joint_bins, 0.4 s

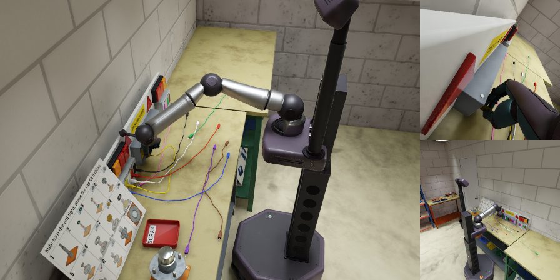R joints -5 77 50 53 95 -90 -42, 678 153 923, 11 1 -99, 11 -99 0, 6, tips 15 35 124, 23 56 126, 7 56 126, -10 43 56, -22 42 51. Torso joints 767. Base. Camera 72 1393 2070, 19 -76 -62, -97 -24 0

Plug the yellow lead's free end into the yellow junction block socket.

123 133 127 112 128 127 118 0 128 128 128 128 128 128 128 128 128 128 128 128 128 128 128 128 128 128 128
